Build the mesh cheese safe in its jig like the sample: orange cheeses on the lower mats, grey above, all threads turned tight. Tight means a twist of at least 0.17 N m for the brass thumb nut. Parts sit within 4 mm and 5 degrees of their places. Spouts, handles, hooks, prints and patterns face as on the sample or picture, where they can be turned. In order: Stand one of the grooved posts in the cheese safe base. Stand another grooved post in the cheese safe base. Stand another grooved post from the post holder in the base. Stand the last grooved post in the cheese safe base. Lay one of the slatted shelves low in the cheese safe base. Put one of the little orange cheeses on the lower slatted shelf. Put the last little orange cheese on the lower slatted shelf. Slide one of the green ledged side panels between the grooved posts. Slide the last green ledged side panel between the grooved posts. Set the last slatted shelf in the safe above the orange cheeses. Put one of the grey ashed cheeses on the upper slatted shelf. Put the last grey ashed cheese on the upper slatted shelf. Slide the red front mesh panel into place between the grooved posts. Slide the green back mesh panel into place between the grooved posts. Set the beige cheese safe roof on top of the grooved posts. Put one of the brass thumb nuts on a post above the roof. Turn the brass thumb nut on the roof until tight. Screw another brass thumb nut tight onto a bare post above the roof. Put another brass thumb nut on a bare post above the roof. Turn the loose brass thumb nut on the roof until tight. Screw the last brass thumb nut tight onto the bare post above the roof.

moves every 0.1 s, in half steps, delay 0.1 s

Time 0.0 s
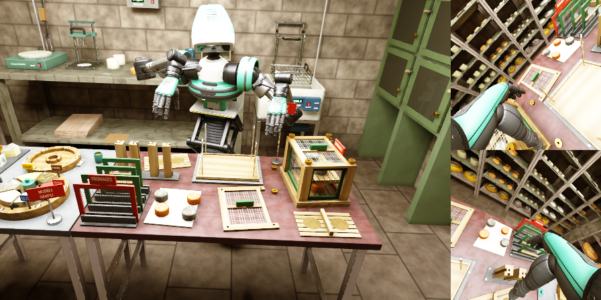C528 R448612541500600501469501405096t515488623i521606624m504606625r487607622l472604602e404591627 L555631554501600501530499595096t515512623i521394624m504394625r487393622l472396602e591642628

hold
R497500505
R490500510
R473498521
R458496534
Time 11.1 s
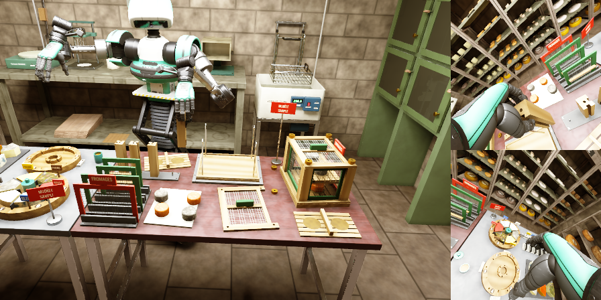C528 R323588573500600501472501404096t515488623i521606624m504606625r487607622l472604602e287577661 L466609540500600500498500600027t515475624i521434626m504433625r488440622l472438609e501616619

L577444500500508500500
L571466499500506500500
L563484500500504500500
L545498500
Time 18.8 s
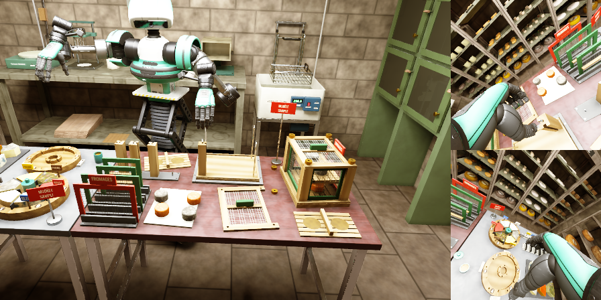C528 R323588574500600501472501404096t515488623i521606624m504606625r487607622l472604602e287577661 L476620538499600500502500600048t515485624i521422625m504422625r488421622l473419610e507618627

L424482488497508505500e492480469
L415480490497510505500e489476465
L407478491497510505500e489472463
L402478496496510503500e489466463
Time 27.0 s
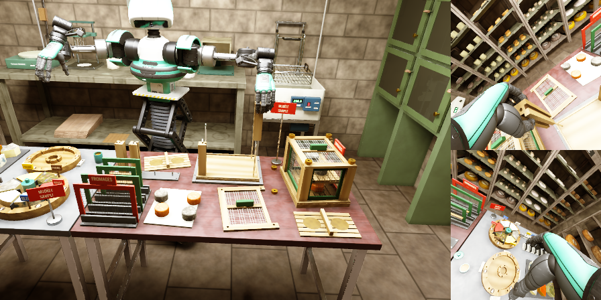C528 R323588574500600501472501404096t515488623i521606624m504606625r487607622l472604602e287576661 L539604539501600500504500600027t515475624i521433625m504433625r488438622l472436610e529575644

Lt500487497i500508498
hold
hold
L498504500
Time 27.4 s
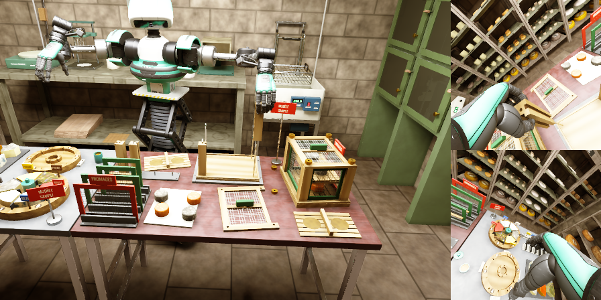C528 R323588573500600501472501404096t515488623i521606624m504606625r487607622l472604602e287576661 L539604539501600500504500600027t515475624i521433625m504432625r488438622l472436610e529575644

L496508499
L498512498
L498514500
L500522500
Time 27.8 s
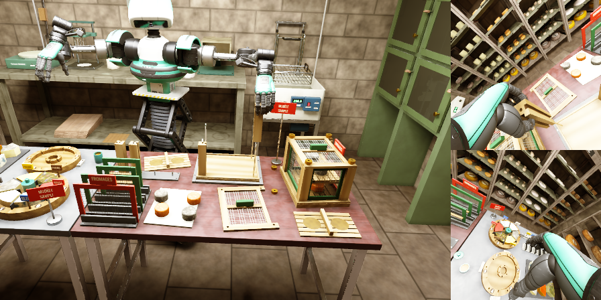C528 R323588573500600501472501404096t515488623i521606624m504606625r487607622l472604602e287576661 L538606539501600500504500600027t515475624i521433625m504432625r488438622l472436610e529575644

L500530500
L500524500
Le503506504
hold
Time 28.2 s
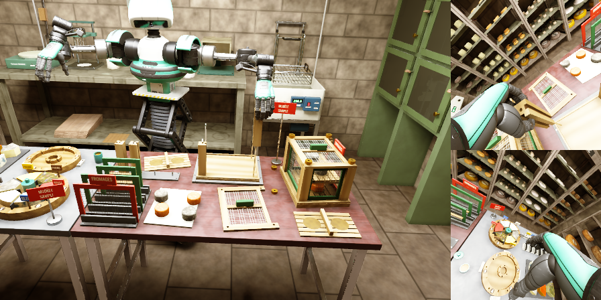C528 R323588573500600501472501404096t515488623i521606624m504606625r487607622l472604602e287577661 L538610539501600500504500600027t515475624i521433625m504432625r488438622l472436610e529576645

hold
hold
L500522500498498502500
L502548500
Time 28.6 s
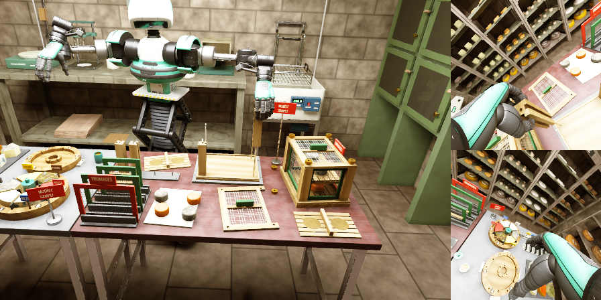C528 R323588573500600501472501404096t515488623i521606624m504606625r487607622l472604602e287577661 L538610539501600500504500600027t515475624i521433625m504432625r488438622l472436610e529576645

L502572502500496502500
L502582502
L500592500500498502500
L500598500
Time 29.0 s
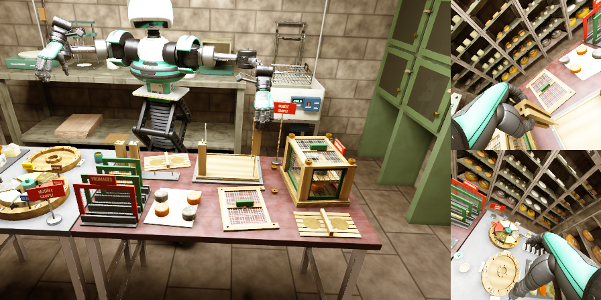C528 R323588573500600501472501404096t515488623i521606624m504606625r487607622l472604602e287577661 L539625539499600500501500600027t515475624i521433625m504432625r488438622l472436610e530577646

L498600500
L500596502
L500576502
L500554500
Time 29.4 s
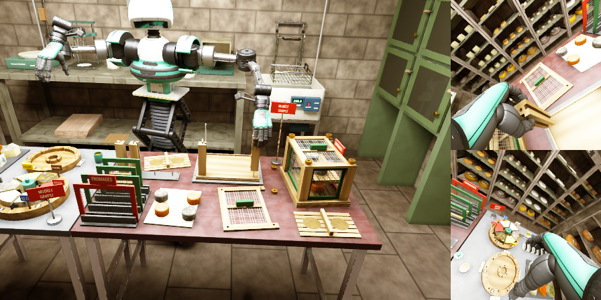C528 R323588573500600501472501404096t515488623i521606624m504606625r487607622l472604602e287577661 L539647539499600500501500600027t515475624i521433625m504432625r488438622l472436610e529578643

L500528500
L502512498t501492498i500506498m500504499
Lt501489498i500505499
L502510498t502487497i500506498
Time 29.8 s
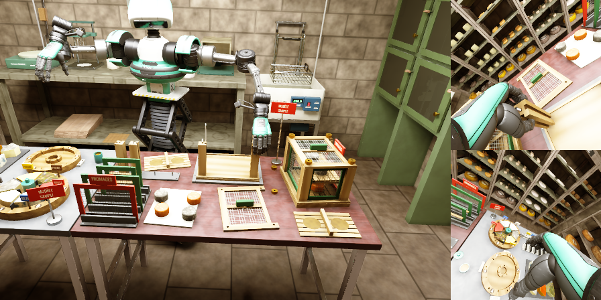C528 R322588574501600500472500404096t515488623i521606624m504606625r487607622l472604602e287577661 L539649539499600499501501600027t515475624i521434625m503433625r488438622l472436610e529579642

Lt502485497
Lm501504499
hold
L500504500
L500498500
L500494498500500500500
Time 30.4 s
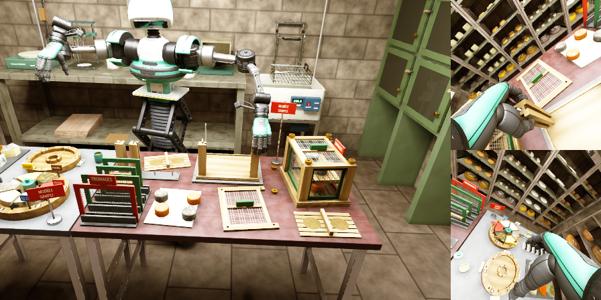C528 R323588574500600500472501404096t515488623i521606624m504606625r487607622l472604602e287577661 L539649539499600500501500600026t515474624i521433625m504433625r488438622l472436610e529579642

L498494498498498500500
L498498498t501488497i500506499m500504499
L498506498t501486497i500507499
L500510498500498500500
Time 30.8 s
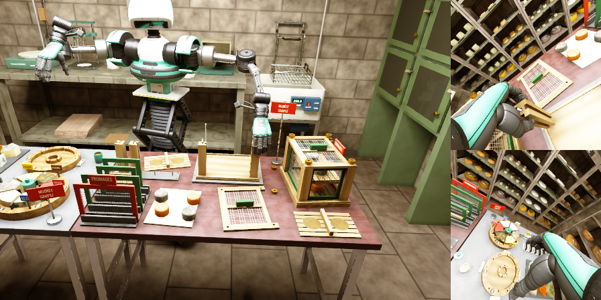C528 R323588574500600500472501404096t515488623i521606624m504606625r487607622l472604602e287577661 L539649539499600499500501600026t515475624i521434625m504433625r488438622l472436610e529579643

L500512498t501485497i499508499m500505499r500501500l500501500
L501512496t501485496i499508498
hold
hold
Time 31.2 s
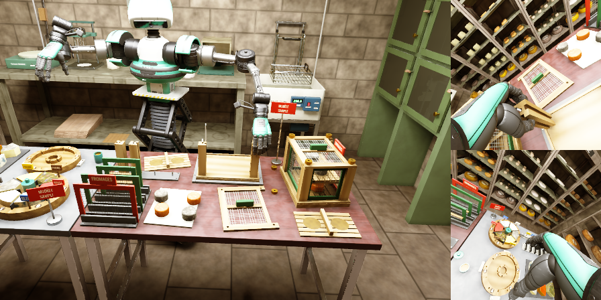C528 R322588574500600500472500404096t515488623i521606624m504606625r487607622l472604602e287577661 L539650538499600499499501600026t515475624i521434625m504434625r488439622l472437610e529579642

hold
Lt501486497i500506499
Lt501485497
Lt501491498i500501499m500499499r500495500l500496500
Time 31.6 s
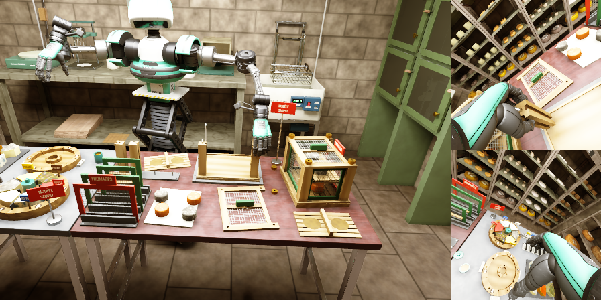C528 R323588574500600500472501404096t515488623i521606624m504606625r487607622l472604602e287577661 L539651538499600499499501600026t515476624i521435625m504434625r488439622l472437610e528579642

Lt500502500i500492500m500492500r500489500l500488501
Lt500510500i500486500m500489500r500484500l500487500
Lt500511500i500487500m500488500l501487499
Lt500510500r500491500l500491499
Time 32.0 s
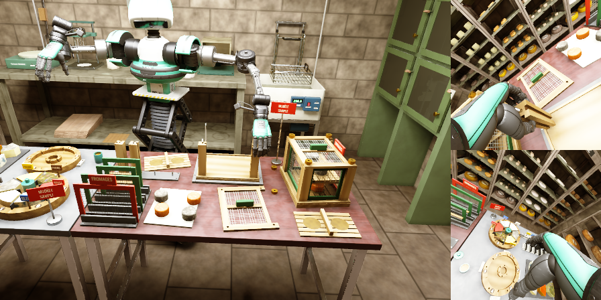C528 R323588574500600501472501404096t515488623i521606624m504606625r487607622l472604602e287577661 L539651538499600499499501600046t515484624i521422625m504423625r488424622l473423610e528579642

Lt500504500
Ll500497500
Lt500499500l500499500
hold
L500496500
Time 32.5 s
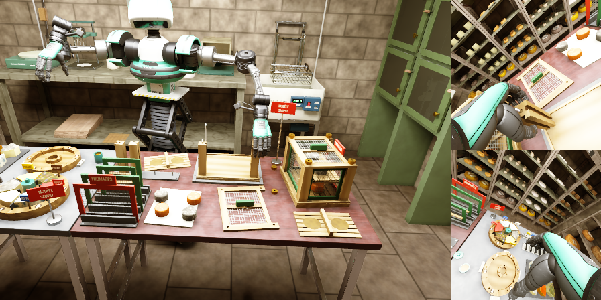C528 R323588574500600501472501404096t515488623i521606624m504606625r487607622l472604602e287577661 L539651538499600499499501600052t515487624i521420625m504420625r488420622l472417609e528579642

L500488500
L498476502
L496454503
L492432501
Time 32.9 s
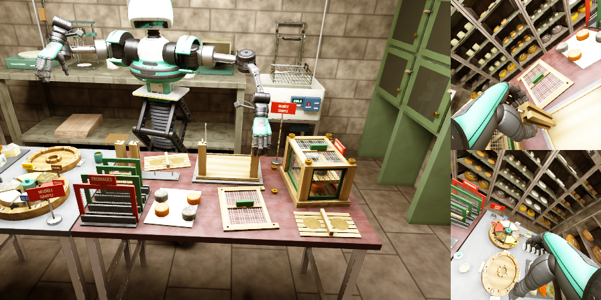C528 R323588573500600501472501404096t515488623i521606624m504606625r487607622l472604602e287577661 L539646538499600499499501600052t515487624i521420625m504420625r488420622l472417609e529578643

L482418501
L467414500
L443426503
L421444503500502500500
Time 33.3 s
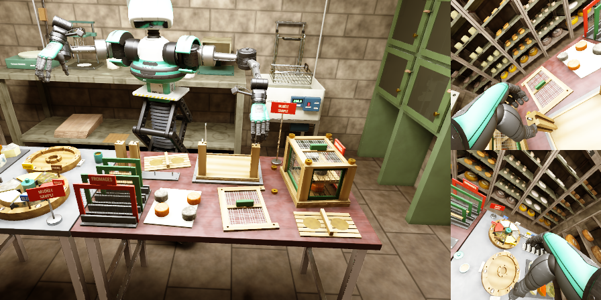C528 R323588574500600501472501404096t515488623i521606624m504606625r487607622l472604602e287577661 L532630538499600499499501600052t515487624i521420625m504420625r488420622l472417609e530576647

L401466502
L389482505502502500500
L381494504
L381498504
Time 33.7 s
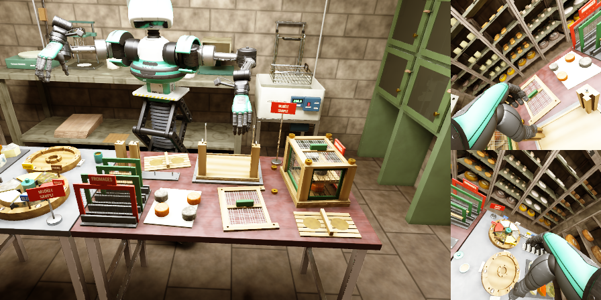C528 R323588574500600501472501404096t515488623i521606624m504606625r487607622l472604602e287577661 L511625539500600499500501600052t515487624i521420625m504420625r488420622l472417609e530576646

L381502504500502500500
L381504504
L379508505
L379510505
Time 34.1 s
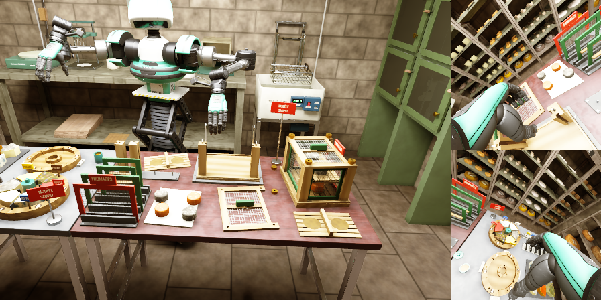C528 R323588574500600501472501404096t515488623i521606624m504606625r487607622l472604602e287577661 L487626539500600499501501600052t515487624i521420625m504420625r488420622l472417609e527578639

L381514504500502500500
L383516504
L383520504e466516437
L381522504e459514434
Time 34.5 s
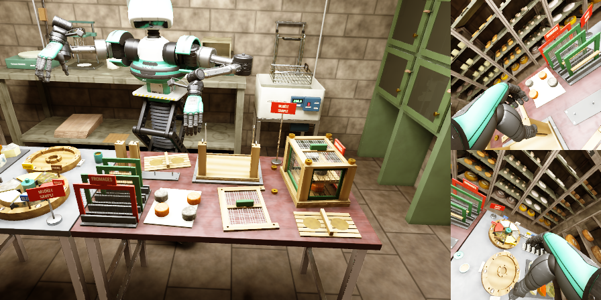C528 R323588573500600501472501404096t515488623i521606624m504606625r487607622l472604602e287577661 L463630540501600500501500600052t515487624i521420625m504420625r488420622l472417609e522582627

L383522504500502500500
L383524506
L383524506
L383524504500502500500
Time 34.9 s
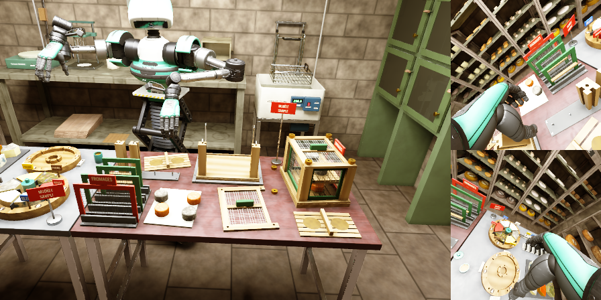C528 R323588573500600501472501404096t515488623i521606624m504606625r487607622l472604602e287577661 L439635540501600500502500600052t515487624i521420625m504420625r488420622l472417609e510586613

L385524503
L389522505e421518446
L401520504e426512455
L417516503e436508465
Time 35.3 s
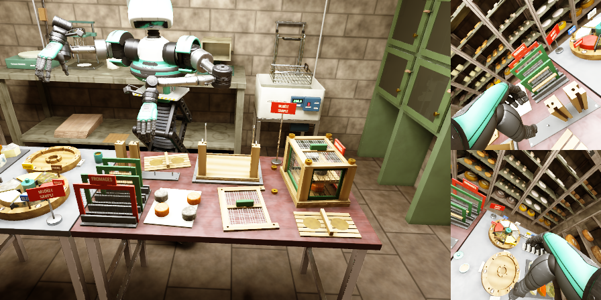C528 R323588573500600501472501404096t515488623i521606624m504606625r487607622l472604602e287577661 L415640540501600500503500600052t515487624i521420625m504420625r488420622l472417609e495590602

L442512503
L464504503
L486502501
hold
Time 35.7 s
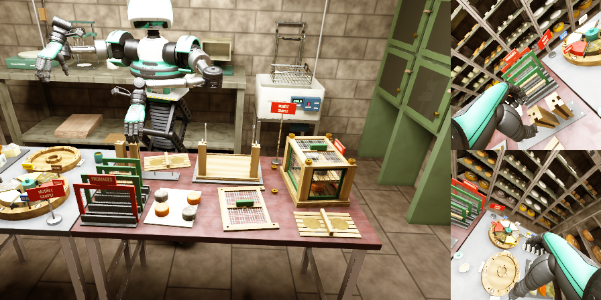C528 R323588573500600501472501404096t515488623i521606624m504606625r487607622l472604602e287577661 L408641541501600500503500600052t515487624i521420625m504420625r488420622l472417609e488591598

hold
hold
L500498500500502500500
hold
hold
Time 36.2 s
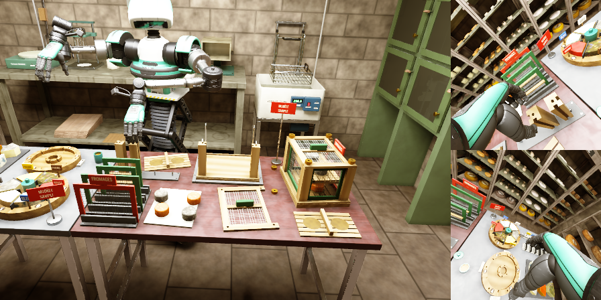C528 R323588573500600501472501404096t515488623i521606624m504606625r487607622l472604602e287577661 L408641541501600500504500600052t515487624i521420625m504420625r488420622l472417609e488591598

L500530502t500495500i500505500m500505500r500505500l500504500
L500558502
L500570502t500495500i500505500m500505500r500505500l500504500
L500554500t500496500i500504500m500504500r500505500l500504500
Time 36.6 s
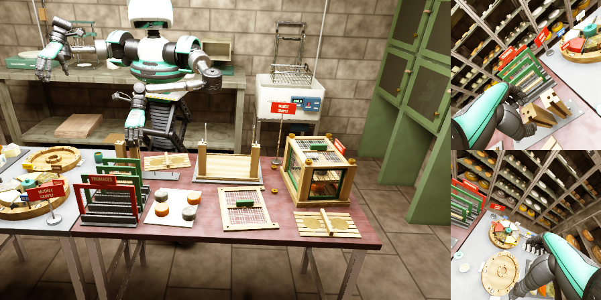C528 R323588574500600501472501404096t515488623i521606624m504606625r487607622l472604602e287577661 L408650541501600500504500600043t515482624i521424625m504424625r488424622l472421609e487595599

L500532500t500496500i500504500m500504500r500505500l500504500
Lt500496500i500504500m500504500r500505500l500504500
Lt500496500i500504500m500504500r500505500l500505500
Lt500496500i500504500m500504500r500505500l500505500
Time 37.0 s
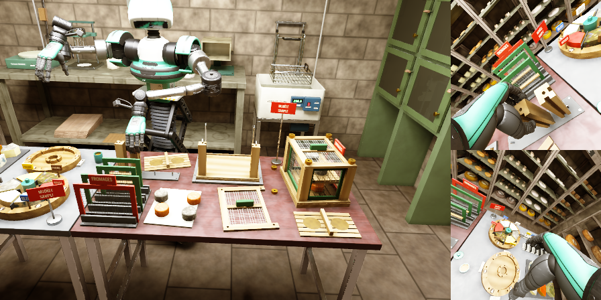C528 R323588574500600501472501404096t515488623i521606624m504606625r487607622l472604602e287577661 L408654541501600500504500600033t515478625i521430625m504429625r488431622l472427609e487597599

Lt500495500i500504500m500504500r500506500l500505500
Lt500498500i500504500m500504500r500505500l500505500
Lt500497499i500501500m500500499r500502500
Lt501491498i500503499m500501499
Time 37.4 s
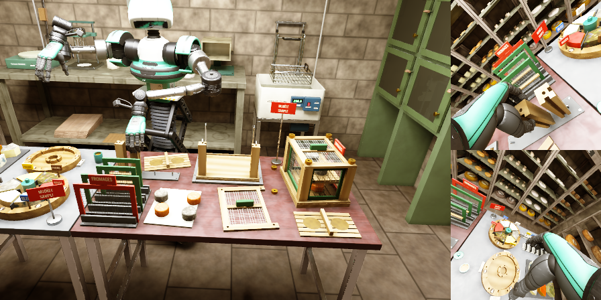C528 R323588573500600501472501404096t515488623i521606624m504606625r487607622l472604602e287577661 L408654541501600500504500600029t515477625i521432625m504432625r488437622l472433609e487597599

Lt501485496i500505498m500502499
Li500506498m500504499
L500492502t501487497i500508498m500505499l500501500
L503482504500502500500
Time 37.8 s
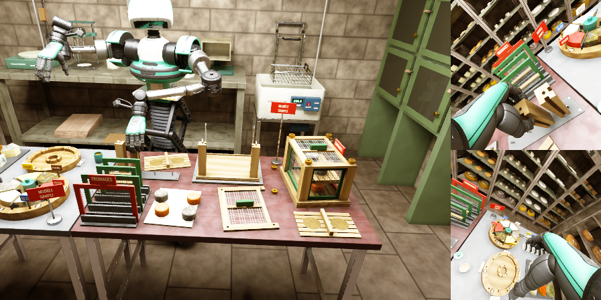C528 R323588573500600501472501404096t515488623i521606624m504606625r487607622l472604602e287577661 L408654541501600500504500600027t515473624i521431625m504431625r488436622l472434609e487596599

L511466506500506500500
L520452510500512500500
L534440518500520500500e552466519
L548436526500528500500
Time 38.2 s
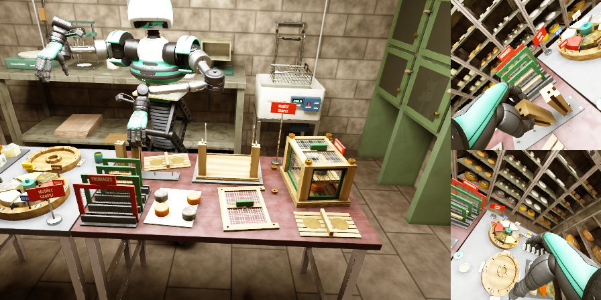C528 R323588573500600501472501404096t515488623i521606624m504606625r487607622l472604602e287577661 L412645543501600499512500599027t515474624i521432625m504431625r488436622l472434609e493592601

L559440532502534500500
L564446535502538500500
L568450536500540500500
L568452536500540500500
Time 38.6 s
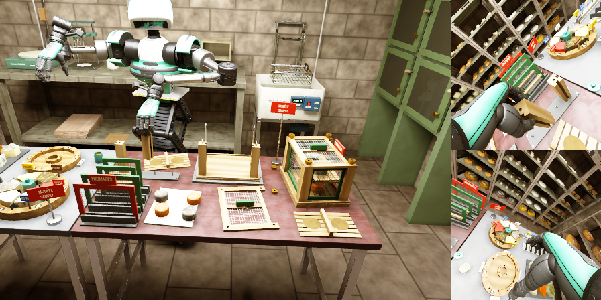C528 R323588573500600501472501404096t515488623i521606624m504606625r487607622l472604602e287577661 L426633551501600499540501592027t515474624i521432625m504432625r488436622l472434609e509586611

L568454536502540502500
L568456536502540500500
L568456536502542500500
L568456536502542500500
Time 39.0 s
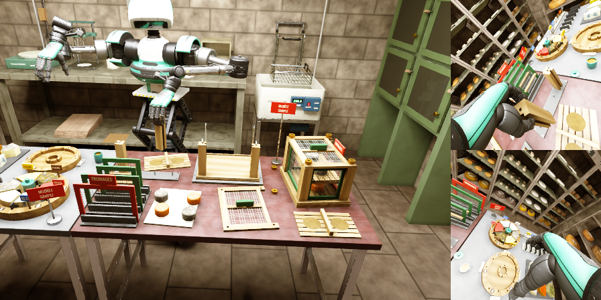C528 R323588573500600501472501404096t515488623i521606624m504606625r487607622l472604602e287577661 L438625557501600499561500579027t515474624i521432625m504432625r488436622l472434609e521581626

L567456534502540500500
L567456534500540500500
L568456536502542500500
L568456536502542502500
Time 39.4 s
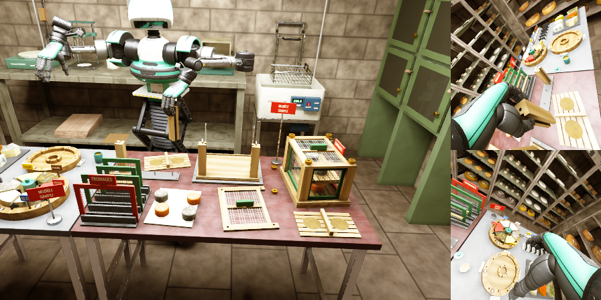C528 R323588573500600501472501404096t515488623i521606624m504606625r487607622l472604602e287577661 L451617565501600499581500559027t515474624i521432625m504432625r488436622l472434609e527577639

L568456536502542502500
L568456536502540500500
L570460536502540500500
L569466534502540500500
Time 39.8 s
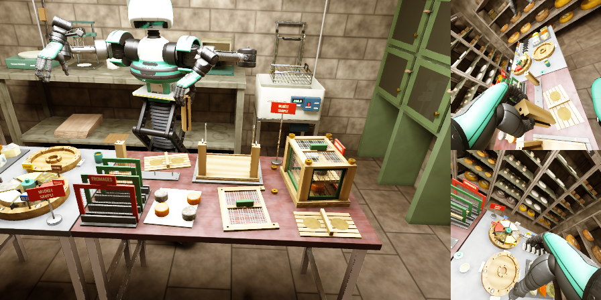C528 R323588574500600501472501404096t515488623i521606624m504606625r487607622l472604602e287577661 L464608573500600499594500533027t515474624i521432625m504432625r488436622l472434609e530575648

L567472534502540500500
L565480532502540500500
L559488530502536500500
L548496526502530500500
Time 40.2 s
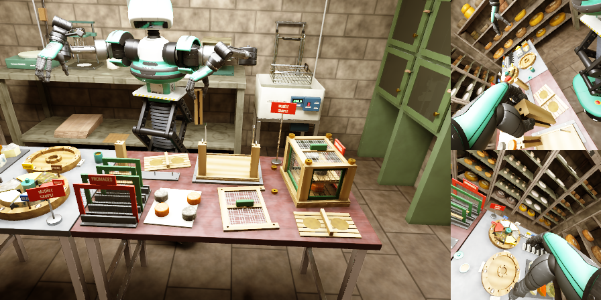C528 R323588574500600501472501404096t515488623i521606624m504606625r487607622l472604602e287577661 L477604579499600499600501507027t515474624i521432625m504432625r488436622l472434609e531575653

L534500518502520498500
L520500510502512498500
L511500504502506500500
hold
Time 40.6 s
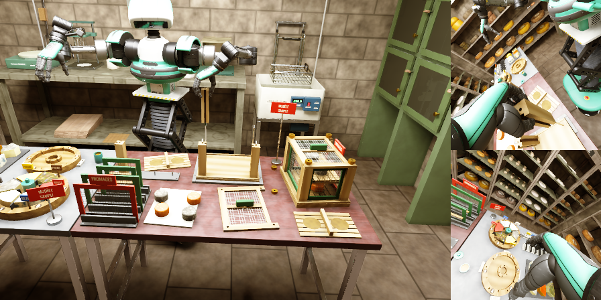C528 R323588574500600501472501404096t515488623i521606624m504606625r487607622l472604602e287577661 L482604582499600500600501496027t515474624i521432625m504432625r488436622l472434609e531574654

hold
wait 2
L498502500
L498508498
L498510498
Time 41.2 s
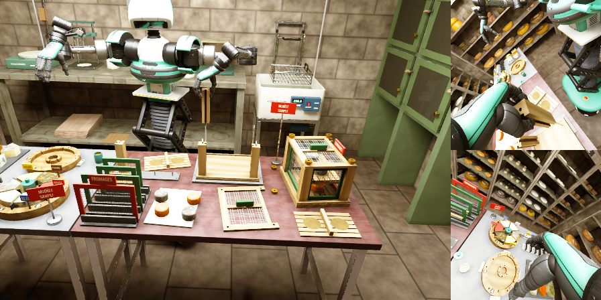C528 R323588574500600501472501404096t515488623i521606624m504606625r487607622l472604602e287577661 L482604582499600500600501496027t515474624i521432625m504432625r488436622l472434609e531574654

L500512498
L500522500
L500530502
L500524502t500488497m501506498e500506502
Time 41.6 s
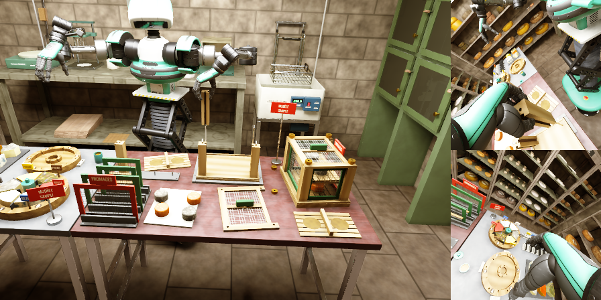C528 R323588573500600501472501404096t515488623i521606624m504606625r487607622l472604602e287577661 L482608582499600500600501496027t515474624i521432625m504432625r488436622l472434609e531574654

hold
hold
hold
hold
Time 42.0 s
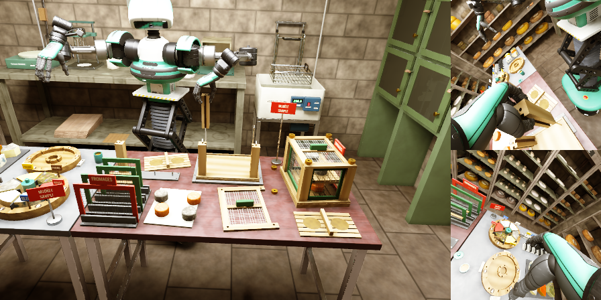C528 R323588573500600501472501404096t515488623i521606624m504606625r487607622l472604602e287577661 L482610582499600500600501496027t515474624i522432625m505432625r488436622l472434609e531575654

L500522502498500500500
L501550504496498501500
L501572506
L503582504498498500500
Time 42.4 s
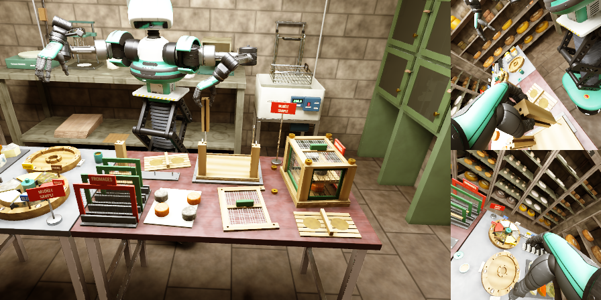C528 R323588574500600501472501404096t515488623i521606624m504606625r487607622l472604602e287577661 L482621582499600498600501497027t515474624i522432625m505432625r488436622l472434609e531575657

L502590502
L500596500
L500598500
L500596500
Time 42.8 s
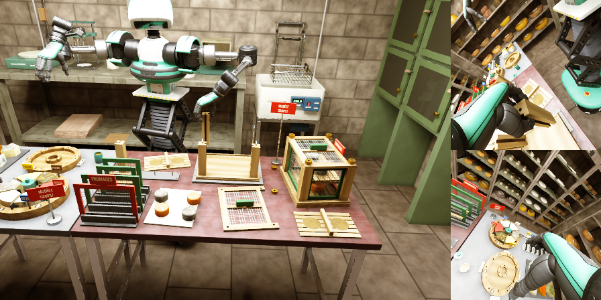C528 R323588574500600501472501404096t515488623i521606624m504606625r487607622l472604602e287577661 L482638582499600499600501497027t515474624i522432625m505432625r488436622l472434609e531575656

L500576500
L500552500
L500528500
L498514502
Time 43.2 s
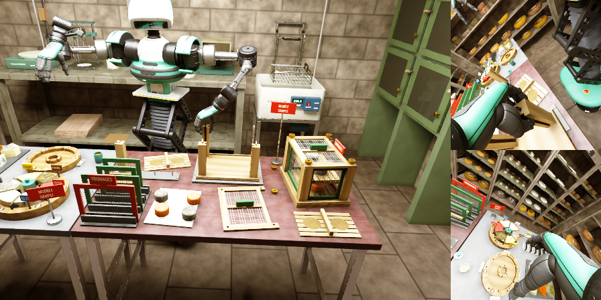C528 R323588573500600501472501404096t515488623i521606624m504606625r487607622l472604602e287577661 L482650582499600498600501498027t515474624i522432625m505432625r488436622l472434609e531576653

hold
hold
hold
Lt501491498i499505499m500504498
Lt500497500i500502500m500501500
